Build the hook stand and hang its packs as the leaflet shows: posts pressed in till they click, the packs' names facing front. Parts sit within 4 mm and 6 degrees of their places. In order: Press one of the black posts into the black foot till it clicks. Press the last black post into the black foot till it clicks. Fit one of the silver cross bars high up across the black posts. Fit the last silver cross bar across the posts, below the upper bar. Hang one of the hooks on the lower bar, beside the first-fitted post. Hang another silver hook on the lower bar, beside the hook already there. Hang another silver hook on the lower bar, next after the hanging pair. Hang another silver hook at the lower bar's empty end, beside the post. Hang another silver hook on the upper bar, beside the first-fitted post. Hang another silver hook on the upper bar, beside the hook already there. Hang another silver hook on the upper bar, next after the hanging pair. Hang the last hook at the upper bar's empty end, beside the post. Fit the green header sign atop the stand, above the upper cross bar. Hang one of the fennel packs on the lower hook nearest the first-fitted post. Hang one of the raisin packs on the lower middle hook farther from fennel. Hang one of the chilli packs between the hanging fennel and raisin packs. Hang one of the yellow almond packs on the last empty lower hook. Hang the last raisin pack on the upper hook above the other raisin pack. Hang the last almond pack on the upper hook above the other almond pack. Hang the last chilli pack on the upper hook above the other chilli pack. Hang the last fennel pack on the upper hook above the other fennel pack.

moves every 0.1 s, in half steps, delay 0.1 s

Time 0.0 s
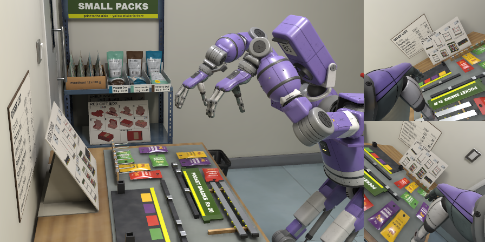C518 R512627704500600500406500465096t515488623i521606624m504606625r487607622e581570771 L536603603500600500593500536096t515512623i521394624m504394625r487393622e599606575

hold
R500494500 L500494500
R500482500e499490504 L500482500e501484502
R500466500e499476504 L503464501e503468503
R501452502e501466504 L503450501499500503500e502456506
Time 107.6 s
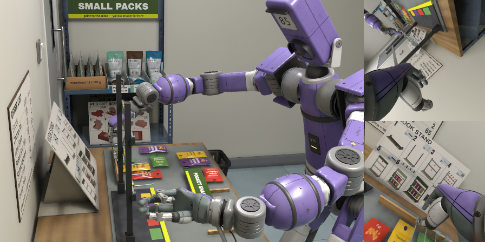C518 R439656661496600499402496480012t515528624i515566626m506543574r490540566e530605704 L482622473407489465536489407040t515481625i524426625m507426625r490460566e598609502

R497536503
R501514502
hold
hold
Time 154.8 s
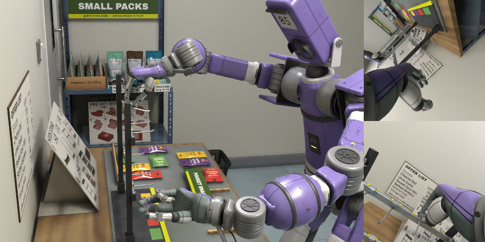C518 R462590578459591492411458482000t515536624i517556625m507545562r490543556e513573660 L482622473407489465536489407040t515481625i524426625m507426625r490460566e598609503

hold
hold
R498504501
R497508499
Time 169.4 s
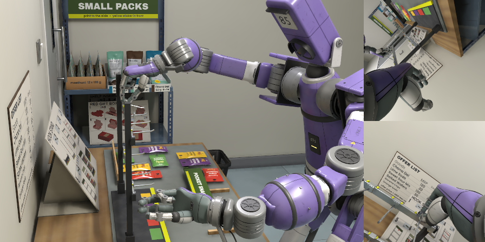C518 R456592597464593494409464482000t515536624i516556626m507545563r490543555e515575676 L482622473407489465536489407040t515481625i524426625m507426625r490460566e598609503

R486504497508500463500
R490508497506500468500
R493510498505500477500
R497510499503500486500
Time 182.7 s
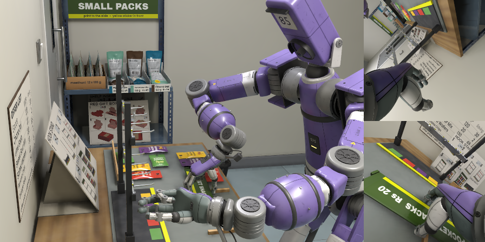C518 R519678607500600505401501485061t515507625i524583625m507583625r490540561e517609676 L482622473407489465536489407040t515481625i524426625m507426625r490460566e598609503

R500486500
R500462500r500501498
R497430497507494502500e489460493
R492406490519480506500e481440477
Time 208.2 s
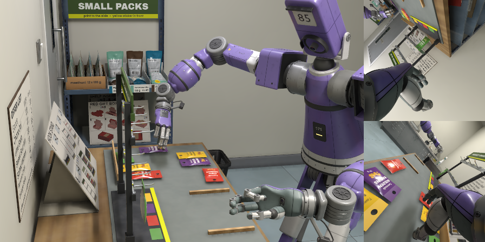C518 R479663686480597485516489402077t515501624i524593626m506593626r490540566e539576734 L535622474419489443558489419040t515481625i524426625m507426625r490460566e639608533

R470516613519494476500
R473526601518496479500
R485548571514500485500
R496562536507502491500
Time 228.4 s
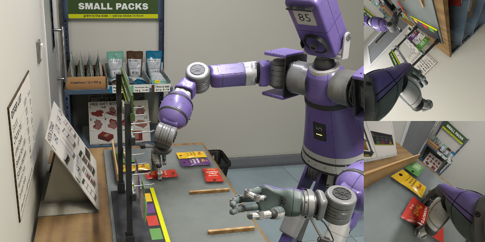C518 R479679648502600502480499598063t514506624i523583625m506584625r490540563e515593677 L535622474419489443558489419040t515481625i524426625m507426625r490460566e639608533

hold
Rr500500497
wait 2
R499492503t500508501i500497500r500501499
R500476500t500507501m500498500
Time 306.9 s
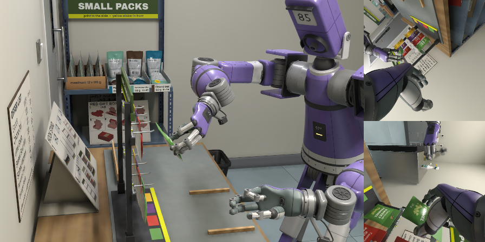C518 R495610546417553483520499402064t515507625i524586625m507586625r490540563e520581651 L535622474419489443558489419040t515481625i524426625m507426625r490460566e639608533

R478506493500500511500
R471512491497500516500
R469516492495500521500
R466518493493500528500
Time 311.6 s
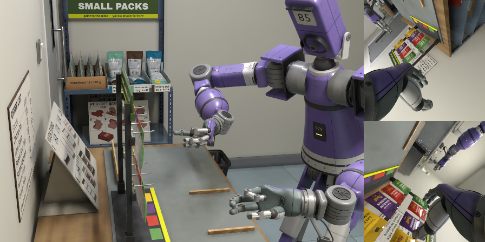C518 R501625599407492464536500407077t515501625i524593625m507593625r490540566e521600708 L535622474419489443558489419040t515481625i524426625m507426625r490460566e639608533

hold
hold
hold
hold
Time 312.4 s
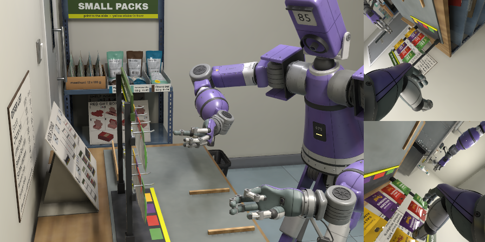C518 R501625599407492464536500407077t515501625i524593625m507593625r490540566e521600708 L535622474419489443558489419040t515481625i524426625m507426625r490460566e639608533

hold
hold
hold
hold
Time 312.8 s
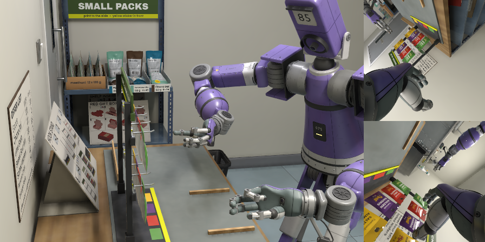C518 R501625599407492464536500407077t515501625i524593625m507593625r490540566e521600708 L535622474419489443558489419040t515481625i524426625m507426625r490460566e639608533

hold
hold
hold
hold
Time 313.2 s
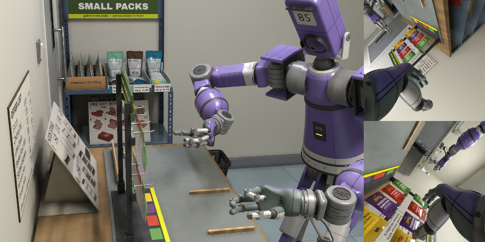C518 R501625599407492464536500407077t515501625i524593625m507593625r490540566e521600708 L535622474419489443558489419040t515481625i524426625m507426625r490460566e639608533

hold
hold
hold
hold
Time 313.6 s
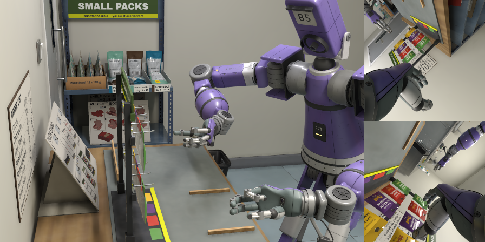C518 R501625599407492464536500407077t515501625i524593625m507593625r490540566e521600708 L535622474419489443558489419040t515481625i524426625m507426625r490460566e639608533

hold
hold
hold
hold
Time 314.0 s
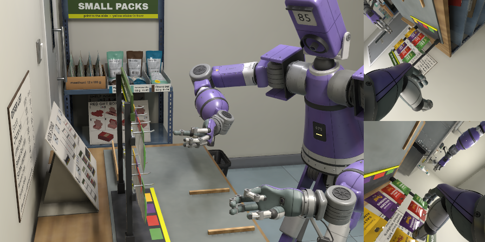C518 R501625599407492464536500407077t515501625i524593625m507593625r490540566e521600708 L535622474419489443558489419040t515481625i524426625m507426625r490460566e639608533

R496510470499502498500t500505500i500495500m500495500e487504462
R494520436501504496500t500511500i500489500m500489500
R492528407502508495500t500511500i500488500m500488500
R490530395502510493500t499511500i500488500m500488500
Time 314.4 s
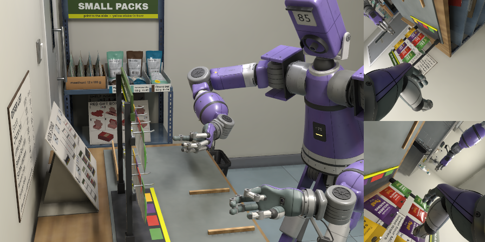C518 R500628591406493466535500406063t515508625i524585625m507586626r490540566e519601700 L535622474419489443558489419040t515481625i524426625m507426625r490460566e639608533

R491536386503510490500t500510500i500489500m500489500e495526374
R491536386503510490500t500509500i500495500m500495500e505522377
R491536386504510492500t500502500i500496500m500496500e514522378
R492536390504508492500t500503500e523524386
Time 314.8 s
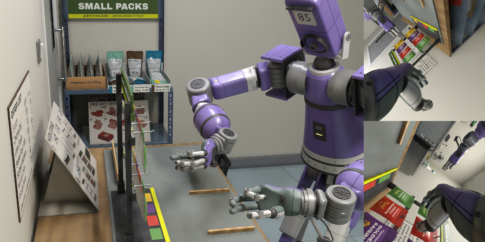C518 R497635568404499473527500404040t515519625i524574626m507574626r490540566e517607675 L535622474419489443558489419040t515481625i524426625m507426625r490460566e639608533

R488530394501508491500t500502499i500497499m500497499e532518393
R481528405501506491500t500502500i500499500m500499500
R470520434502504495500t500501500
R462512465
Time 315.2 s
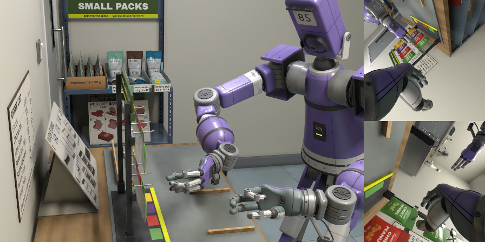C518 R494641547402504478522499402036t515521624i524572625m507572625r490540566e523611652 L535622474419489443558489419040t515481625i524426625m507426625r490460566e639608533

R470502487
hold
hold
hold
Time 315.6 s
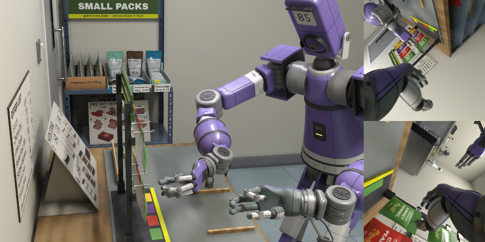C518 R489642544402505479521500402036t515521624i524572626m507572626r490540566e525612648 L535622474419489443558489419040t515481625i524426625m507426625r490460566e639608533

hold
R480502497499500498500
R461502491
R455502488
R461502491
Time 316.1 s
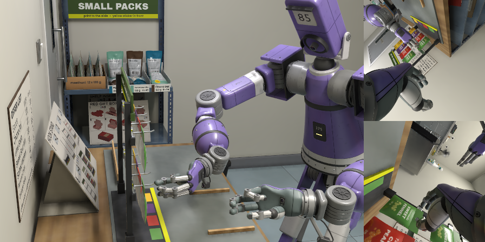C518 R485642544402505479521500402036t515521624i524572626m507572626r490540566e525612648 L535622474419489443558489419040t515481625i524426625m507426625r490460566e639608533

R473502495
R482502498
R489500498
R490500497
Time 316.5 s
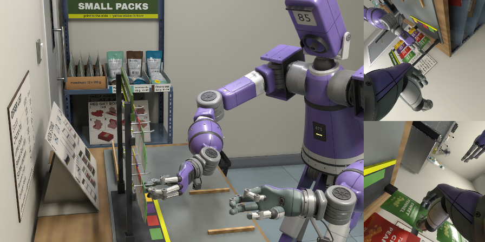C518 R479643542402505479521500402036t515521624i524572626m507572626r490540566e526612646 L535622474419489443558489419040t515481625i524426625m507426625r490460566e639608533

hold
R500500500
R511500502e496492501
R524500506
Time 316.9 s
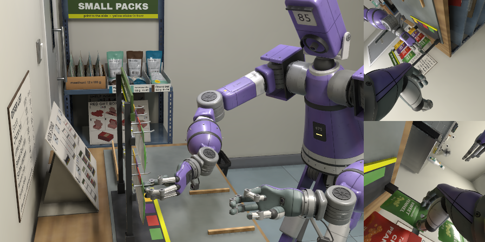C518 R477643542402505479521500402036t515521624i524572626m507572626r490540566e526612646 L535622474419489443558489419040t515481625i524426625m507426625r490460566e639608533

R545498512
R562498514
R567498514
R555498512
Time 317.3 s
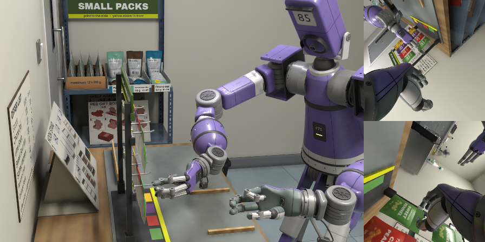C518 R486642544403505478522500402036t515521624i524572626m507572626r490540566e525611648 L535622474419489443558489419040t515481625i524426625m507426625r490460566e639608533

R532500508
R511500502
hold
hold
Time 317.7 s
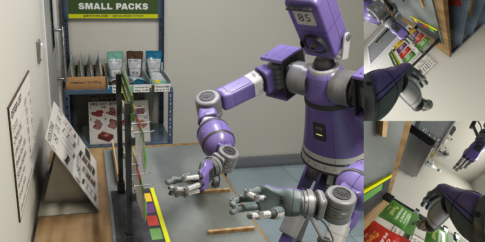C518 R494642545402505479521500402036t515521624i524572626m507572626r490540566e525612649 L535622474419489443558489419040t515481625i524426625m507426625r490460566e639608533

hold
R525492517t500498500i500502500m500502500e493492509
R552482532t500493500i500508500m500507500e488490519
R571476543t500487500i500513500m500513500e487494524
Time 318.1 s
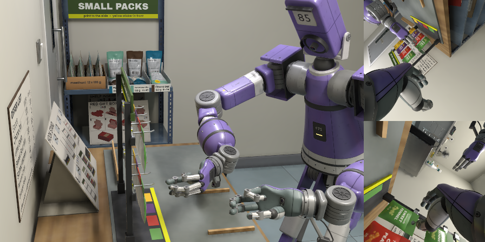C518 R496642546402505479521500402036t515521624i524572626m507573626r490540566e524612650 L535622474419489443558489419040t515481625i524426625m507426625r490460566e639608533

R573476544t500483500i500517500m500516500e492498520
R564480541t500482500i500517500m500517500
R544484529t500485500i500515500m500515500
R525492517
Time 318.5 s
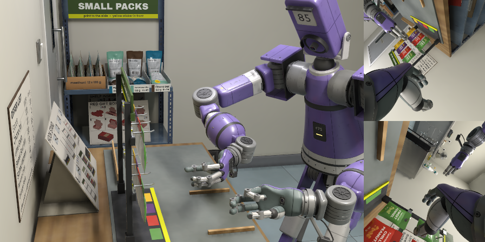C518 R510637555403506478522500402072t515503625i524591626m507590626r490540566e522611654 L535621474419489443558489419040t515481625i524426625m507426625r490460566e639608533

hold
hold
hold
hold
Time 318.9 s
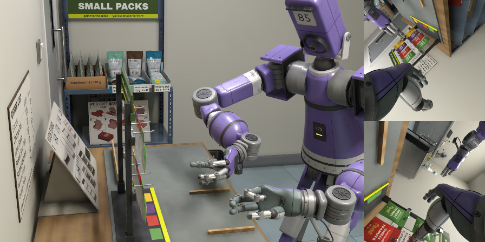C518 R513636557402505479521500402090t515494625i524600626m507600626r490540566e522611655 L535622474419489443558489419040t515481625i524426625m507426625r490460566e639608533

hold
hold
hold
hold
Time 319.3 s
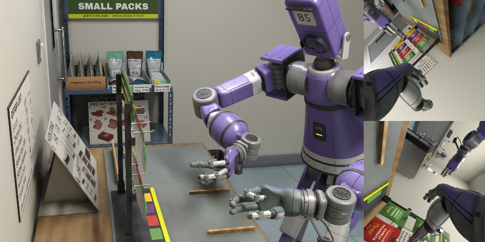C518 R513636557402505479521500402090t515494625i524600626m507600626r490540566e522611655 L535622474419489443558489419040t515481625i524426625m507426625r490460566e639608533

hold
hold
hold
hold
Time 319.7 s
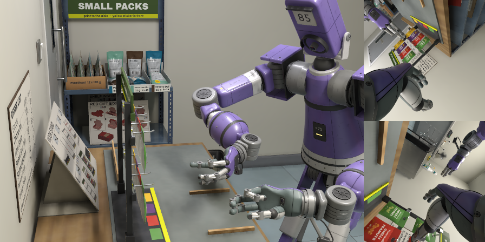C518 R513636557402505479521500402090t515494625i524600626m507600626r490540566e522611655 L535622474419489443558489419040t515481625i524426625m507426625r490460566e639608533

done
